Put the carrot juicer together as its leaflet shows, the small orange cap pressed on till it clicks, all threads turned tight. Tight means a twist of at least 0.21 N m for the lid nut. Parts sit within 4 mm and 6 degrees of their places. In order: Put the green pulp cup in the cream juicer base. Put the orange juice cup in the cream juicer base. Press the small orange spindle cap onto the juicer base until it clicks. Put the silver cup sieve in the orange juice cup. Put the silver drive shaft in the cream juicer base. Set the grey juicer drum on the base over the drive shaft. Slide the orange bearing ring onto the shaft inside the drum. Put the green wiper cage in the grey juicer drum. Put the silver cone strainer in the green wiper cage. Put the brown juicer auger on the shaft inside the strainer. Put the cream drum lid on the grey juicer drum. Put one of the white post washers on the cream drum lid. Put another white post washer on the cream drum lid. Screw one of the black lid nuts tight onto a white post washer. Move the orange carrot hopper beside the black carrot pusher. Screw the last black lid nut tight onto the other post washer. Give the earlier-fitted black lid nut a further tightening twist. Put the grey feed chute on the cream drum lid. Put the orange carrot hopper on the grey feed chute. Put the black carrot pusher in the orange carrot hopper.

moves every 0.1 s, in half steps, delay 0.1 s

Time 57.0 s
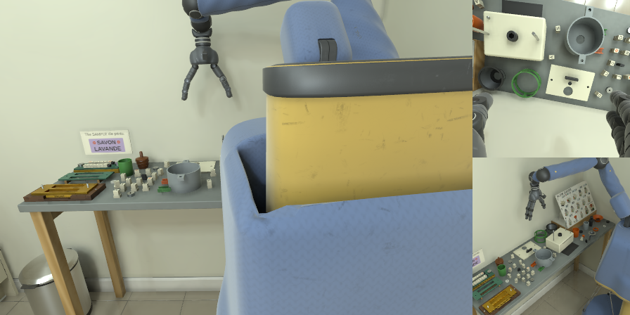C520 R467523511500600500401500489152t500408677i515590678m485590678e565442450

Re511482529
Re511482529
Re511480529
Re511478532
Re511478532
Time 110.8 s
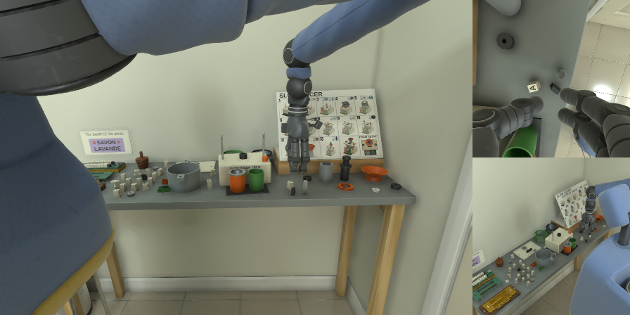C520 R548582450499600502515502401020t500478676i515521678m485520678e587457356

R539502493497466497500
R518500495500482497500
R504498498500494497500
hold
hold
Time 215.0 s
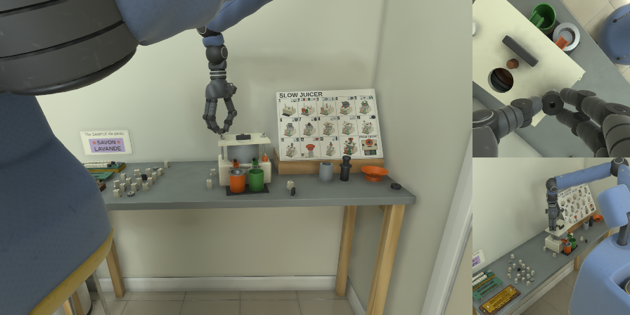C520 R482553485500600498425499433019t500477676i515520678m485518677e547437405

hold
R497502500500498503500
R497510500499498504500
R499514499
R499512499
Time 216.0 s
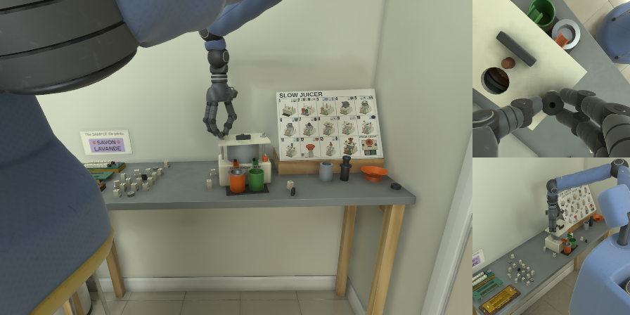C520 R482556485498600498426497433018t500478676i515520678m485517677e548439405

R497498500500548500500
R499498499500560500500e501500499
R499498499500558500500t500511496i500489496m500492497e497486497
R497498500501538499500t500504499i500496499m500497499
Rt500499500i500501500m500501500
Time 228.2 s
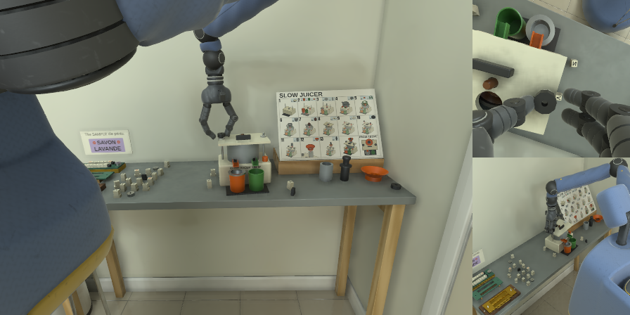C520 R481557483500600500404500471036t500467677i515526678m485525678e549438404

R517498537e486504515
R490500558t500501500
R465500541
R458498505
R477496460
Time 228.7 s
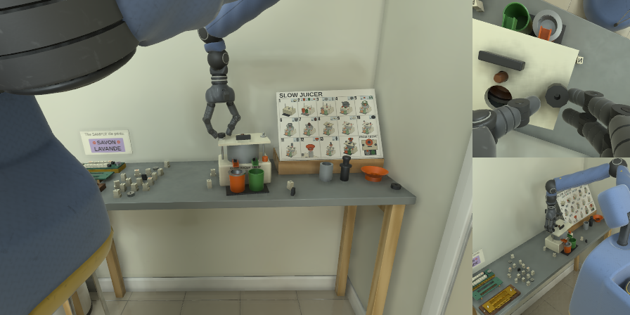C520 R482557489500600499404500471031t500474676i515529679m485526678e546438407

R506494437
R532496453
R538498491t500507499e518504484
R517498537
R490500558t500501500
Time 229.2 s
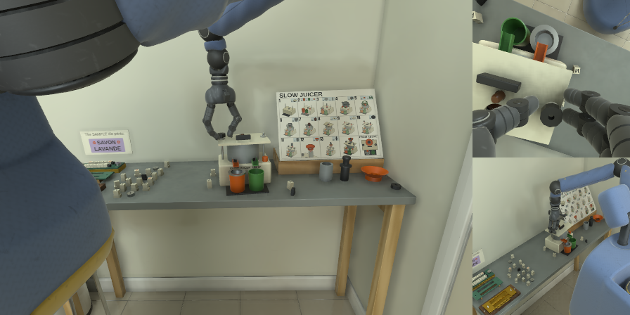C520 R485557481500600501404500471032t500473677i515526678m485528679e551438402

R465500541t500499500m500493498
R458498505m500497499
R477496460
R506494437m500500501e533498470
R532496453e534500469
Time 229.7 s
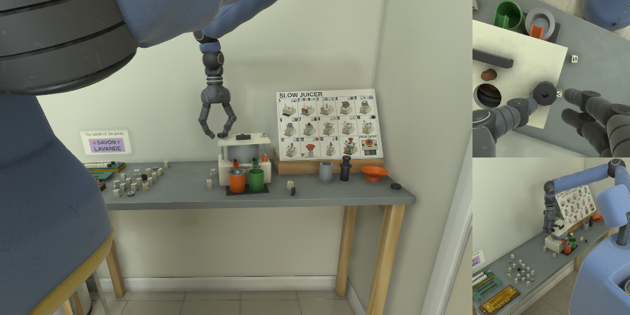C520 R479557486500600500404500471034t500469677i515526678m485525678e546439407

R536498493t500507498
R517500537t500503499
R493500558t500501500m500497499
R481500529m500493497
R484496488m500497498
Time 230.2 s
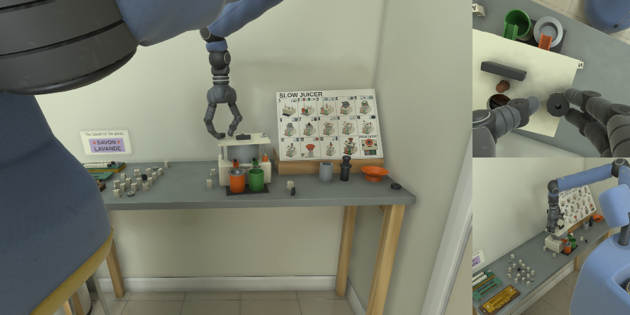C520 R484557487500600500404499471033t500473676i515530679m485528679e548439406

R493496472i500494499m500499500
Rm500501501
Ri500499500
hold
hold
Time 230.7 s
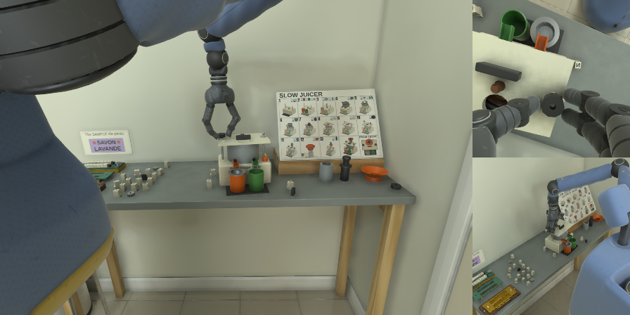C520 R483557485500600500404500471030t500473677i515525678m485526678e549439405

hold
R481496509
R470496515e471498525
R480498487
R504496455
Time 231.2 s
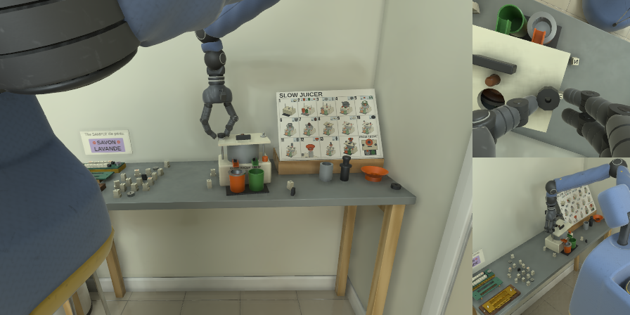C520 R480557487500600500404500471032t500471677i515525678m485526678e546439407

R529498456t500506499
R539496490500500500500t500508498
R521496533
R490498558t500501500
R462500541t500499500m500492498e459502539
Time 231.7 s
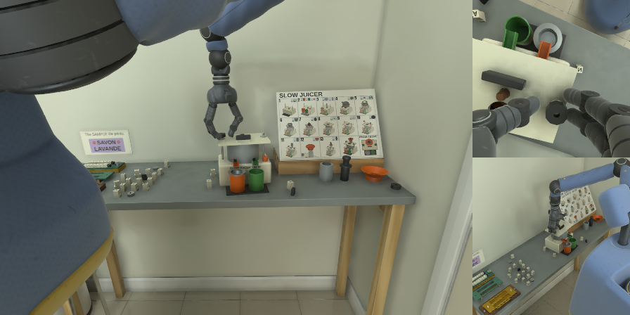C520 R485557484500600500404500470032t500474676i515525678m485532680e550439403

R456500506m500496499
R477498460t500499500m500499499
R503494440
R517496467m500501500
R513498507t500507499
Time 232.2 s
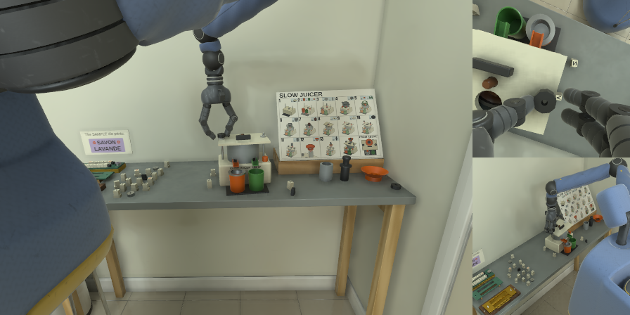C520 R480557483501600500404501471036t500467678i515526678m485525678e548438405

R505498524t500506499
hold
Rt500500499
Rt500499500
hold
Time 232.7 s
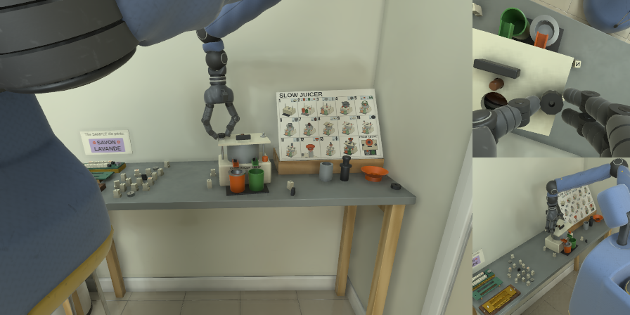C520 R482558485500600500404500471029t500474676i515525678m485526678e548439405

hold
Rt500497500i500503500m500503500
hold
Rm500502500
hold
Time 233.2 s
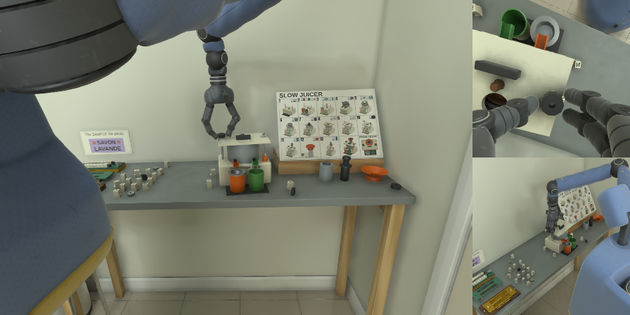C520 R482557485500600500404500471034t500471676i515527678m485527678e548439405

R497486497
R499466499e497484494
R517452496500498497500t500508500i500495500m500495500e501470484
R551448489502494491500t500510500
R583462481504490487500t500505500i500495500
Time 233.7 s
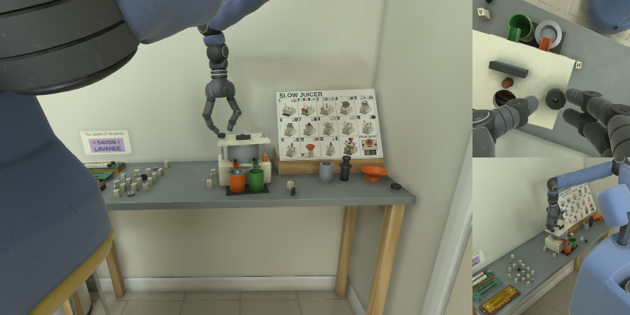C520 R485551485502600500405502470030t500474676i515526678m485526678e548435403

R602482477505488483500t500504500i500495500m500495500
R609498478506488481500i500495500m500495500e535492456
R608504480506486481500t500499500i500499500m500499500e536494455
R608508480508486483500t500504499i500497499m500498499e539502452
R607514478508488483500t500501500i500498500m500498500e542510451
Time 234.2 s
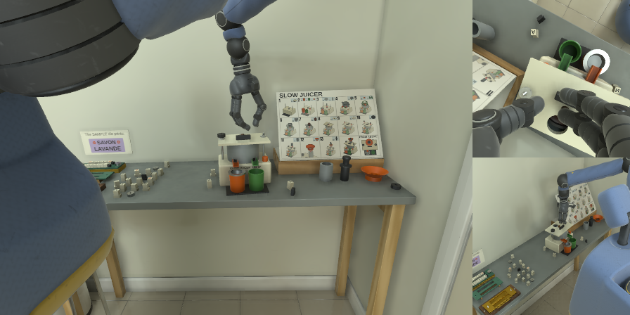C520 R513549480515599507410516459019t500479676i515521678m485521678e557431391

R607520476508488483500t500504499i500497499m500497499e545518451
R607522478508488483500t500506498i500495499m500495499e545520451
R607526478508488483500t500499500i500500501m500500501e545524449
R605528477509488484500t500497501i500501501m500501501e546528444
R602528477509488484500e548530438
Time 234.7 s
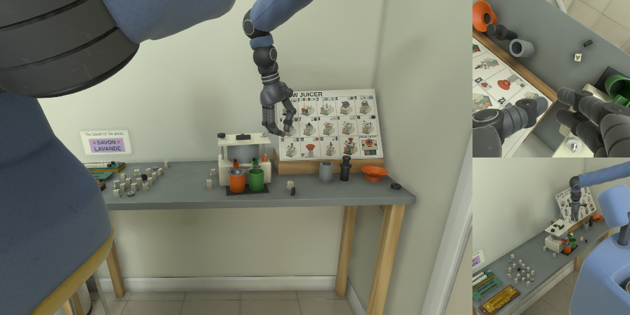C520 R542555475527595516418532452012t500483675i515517678m485517678e569434377

R604528479511488483500e557550432
R605528477511488483500e561572428
R607530478511488485500e563586419
R607530478511488485500e560590414
R607530478512488484500e556596410
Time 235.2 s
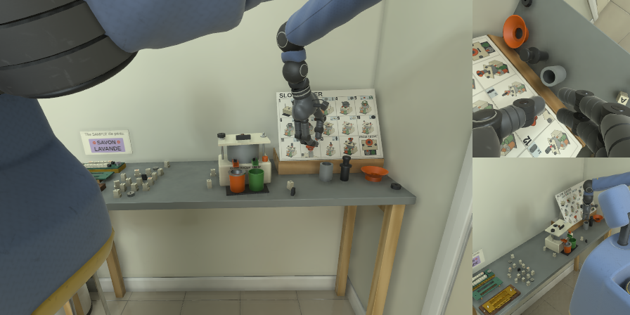C520 R571563471537589527429546446015t500480676i515518678m485518678e584447359

R605530477514488485500e548588403
R605530477514488485500e542590398
R604534479514488485500
R601546479512488487500
R590558482512490490500
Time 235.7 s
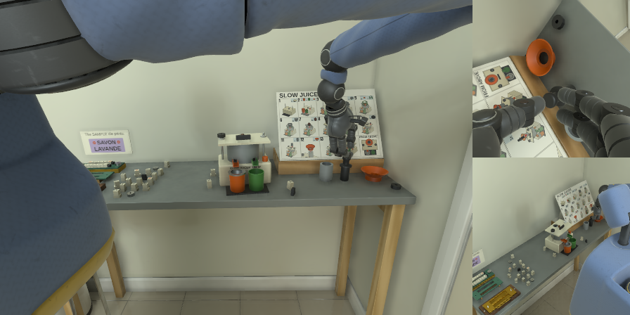C520 R599573466544581540442559444016t500480676i515518678m485518678e595468335

R577572484511490491500
R560570488510492493500
R539558490508494494500
R518534495e504530484
R504512498504498498500
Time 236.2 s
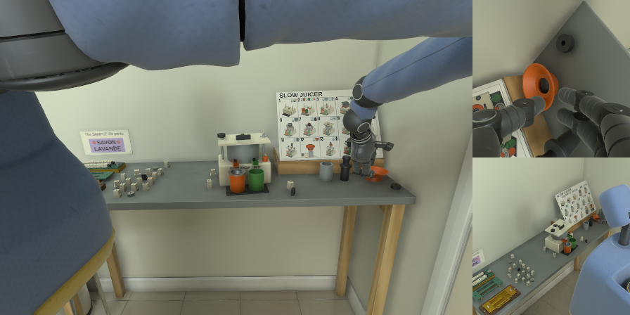C520 R617590463546575548449566445016t500480676i515518678m485518678e598479322

hold
hold
hold
hold
R505510507
R512522516500500503500
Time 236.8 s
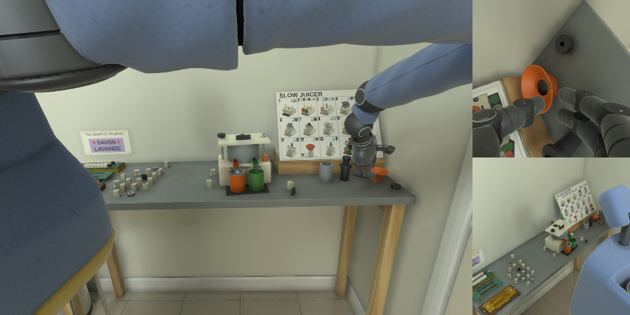C520 R617591463546574549450567445016t500480676i515518678m485518678e599481321

R518532522
R519532523
R516526518
R510516512
hold
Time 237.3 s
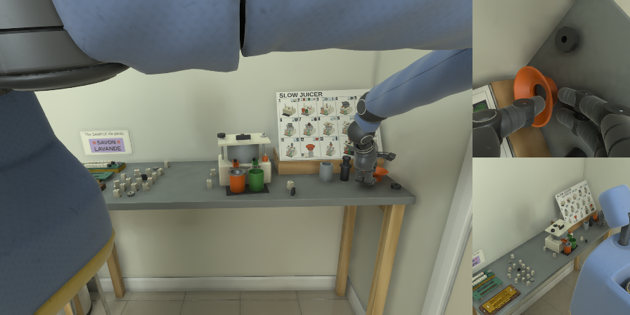C520 R622599468545575549449566445016t500480676i515518678m485518678e598483328

hold
hold
Rt500504500i500495500m500495500
hold
Rt500504500i500494500m500495500
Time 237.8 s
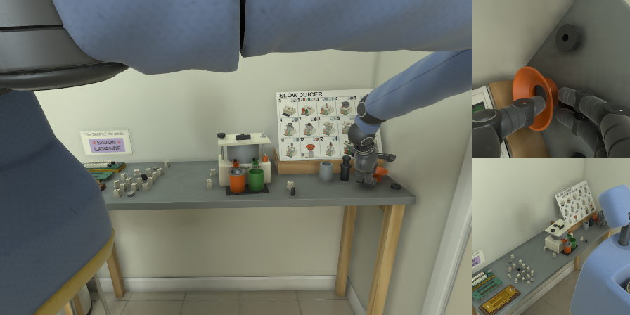C520 R622600469545575549449566445014t500481676i515517678m485518678e598484329

R499496499t500504500i500494500m500495500
Rt500504500i500494500m500495500
Rt500504500i500494500m500495500
Rt500504500m500495500
Rt500504500
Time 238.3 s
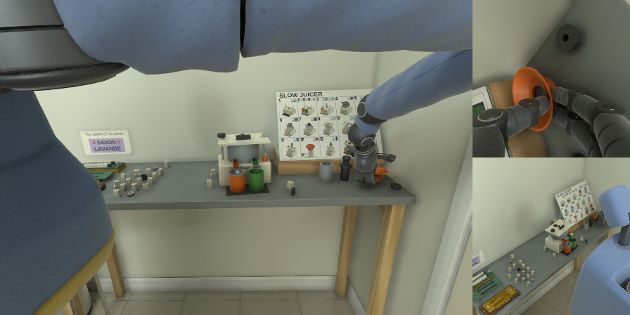C520 R622600469545575549449566445000t500487676i515509679m485510678e598484329

Rt500503498i500496498m500498498
Rt500507496i500493496m500495497
Rt500511495i500490495m500492496
Ri500492496
R497492497
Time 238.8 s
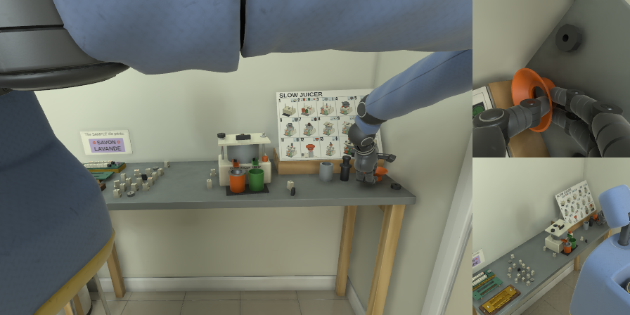C520 R622600469545575549449566445000t500489676i515506678m485508678e598484329

R497482497
R499476499
R497474500
R497478500
hold
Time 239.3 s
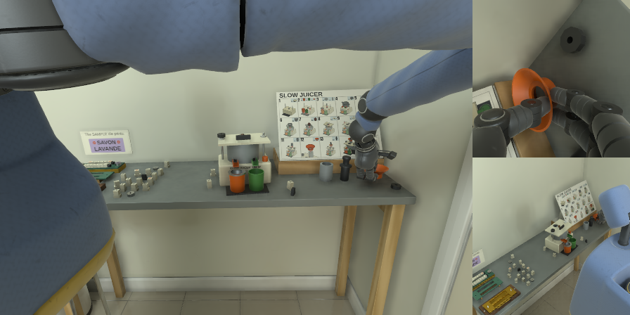C520 R622597469545575549449566445000t500490676i515507678m485508678e598483327

hold
hold
R487496485
R475496471501500501500
R464496456503500503500e507502463
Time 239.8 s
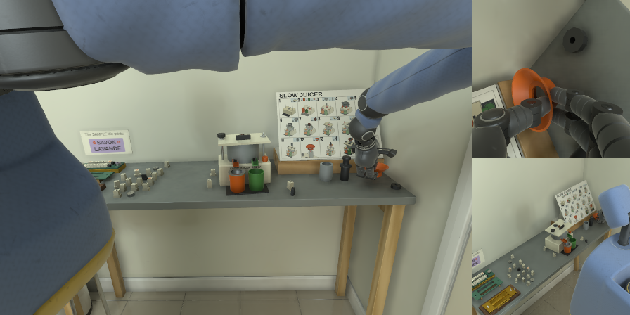C520 R622596468545575549449566445000t500490676i515507678m485508678e598483326

R458496451503500503500
R454498450503500503500
R457500449502500504500
R464506459
R473512470501500501500
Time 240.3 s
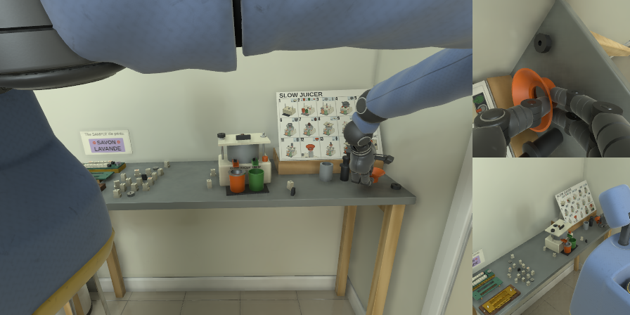C520 R612596456543575551447566447000t500490676i515507678m485508678e599484314

R484516482501500501500
R494516492
hold
hold
hold
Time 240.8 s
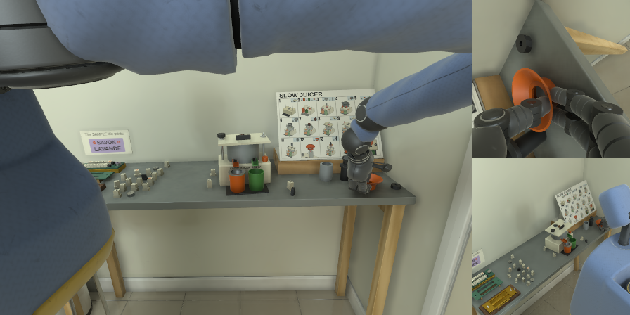C520 R608600452542575551446566447000t500490676i515507678m485508678e599485311

hold
hold
Rt500505498i500496499m500495498
Rt500501500i500499500m500499500
Rt500498500i500501500m500502500
Rt500497500i500503500m500503500
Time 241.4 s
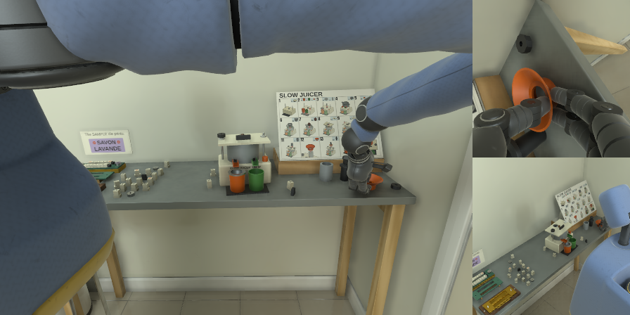C520 R608600452542575551446566447000t500489677i515507678m485509678e599485311

Rt500496499i500504499m500504499
Rt500493500i500509500m500507500
Rt500495500
hold
hold
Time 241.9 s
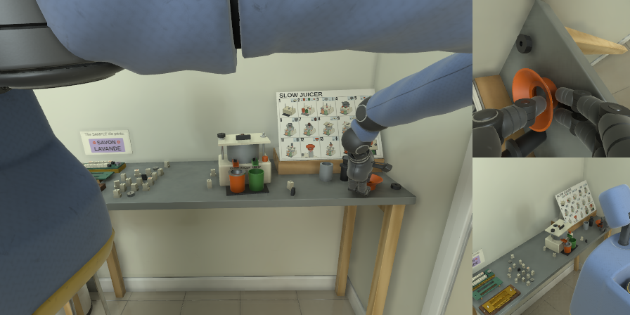C520 R608600452542575551446566447012t500482676i515516678m485516678e599485311

hold
R493488493
R484474482
R479458478497506503500t500492500i500509500m500508500
R483448477495520509500
R494446486492536514500i500507500e499474548
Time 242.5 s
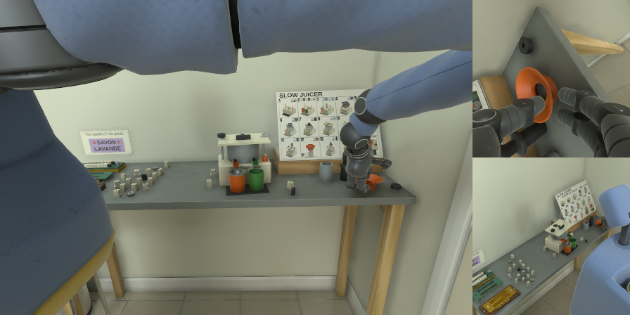C520 R606595449542576549444565448020t500478676i515521678m485521678e599485308

R508452497490550520500e498466585
R517454505490558523500e493462599
R519460503490560526500e490464597
R520464502492562523500t500495500i500504500m500504500
R521472503497564521500
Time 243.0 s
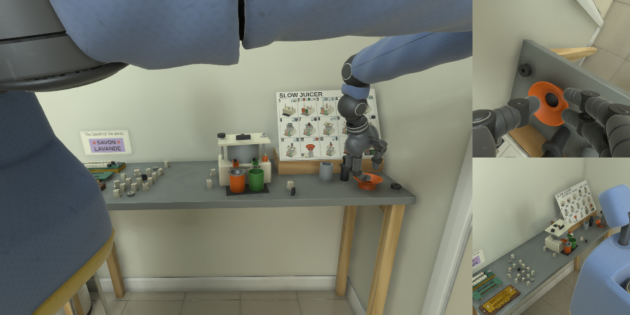C520 R609584447542587524415547477029t500473676i515526678m485525678e598477324

R523482505499564521500m500504500
R521490506502564518500
R523492505504564517500e487494559
R520492505506564514500e485478554
R521492503509564514500e488482543
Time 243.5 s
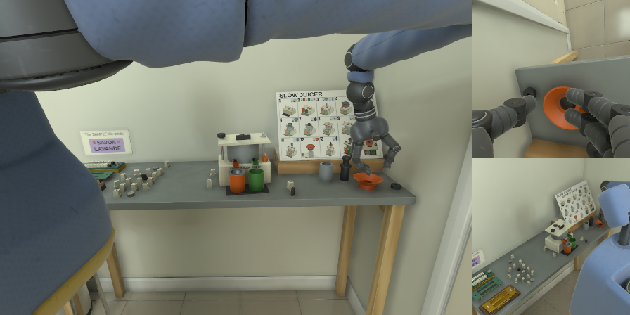C520 R615582448533594504410531530038t500469676i515529678m485530678e595474340

R521492503510564512500e490494534
R523494502513562512500
R521494503515562511500
R521496501514562508500
R520494502516562506500e496494513
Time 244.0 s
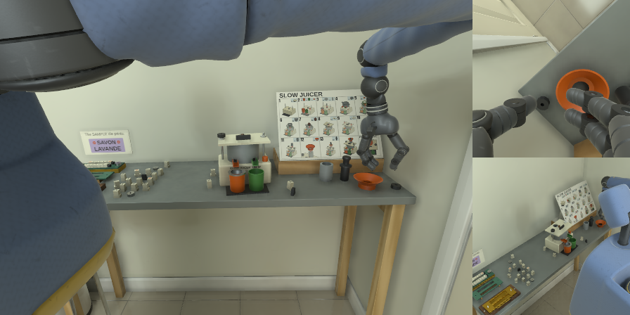C520 R621581449522597498439516577038t500469676i515529678m485530678e593472346

R526498505516562504500e495490514
R534502507516564501500e495502517
R544518508513564501500
R554530512511562500500
R550540511508550500500
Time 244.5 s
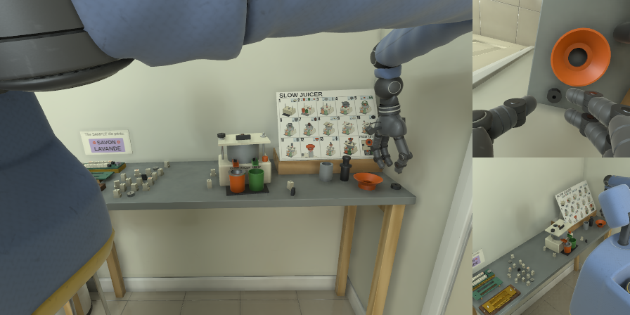C520 R630584452519598498491503600038t500469676i515529678m485530678e592472349

R534544507504528498500
R516532501503510497500
R504512498
R498498496501500499500
hold
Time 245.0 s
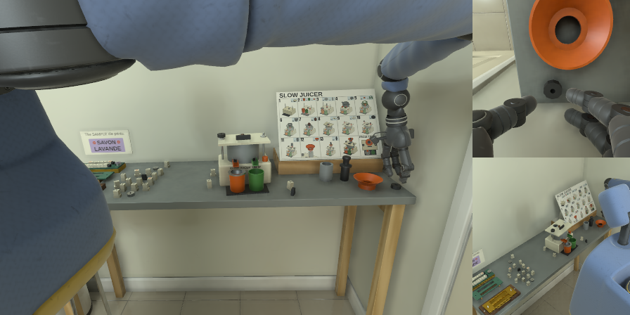C520 R637592453519598498510500599038t500469676i515529678m485530678e591478355

hold
R499508499
R497522497
R494532497
R494532497
